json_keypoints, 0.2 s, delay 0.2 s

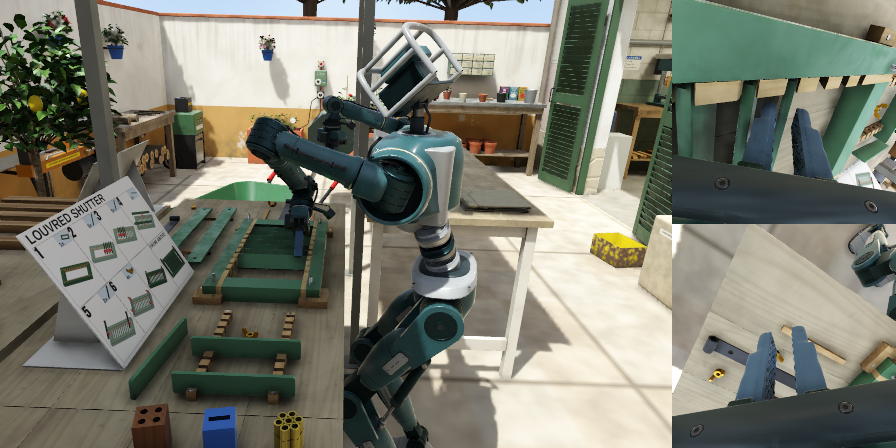R 376 -379 187, 0 0 -100, -87 50 0, 16. L 309 145 41, -17 63 -76, -20 73 65, 16. Base. Camera -117 1287 569, 25 -91 -34, -96 -28 3
{"right": {"points": [376.6, -379.2, 306.7, 391.9, -387.9, 186.7, 361.0, -370.0, 186.8]}, "left": {"points": [329.2, 69.2, 131.6, 305.7, 158.0, 52.3, 312.7, 131.9, 29.0]}, "base": [0.0, 0.0, 0.000]}

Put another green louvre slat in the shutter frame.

{"right": {"points": [376.6, -379.2, 306.7, 392.0, -388.0, 186.6, 361.1, -370.1, 186.7]}, "left": {"points": [333.6, 57.7, 151.7, 310.2, 146.2, 72.1, 317.7, 120.1, 48.9]}, "base": [-0.1, 0.1, 0.000]}
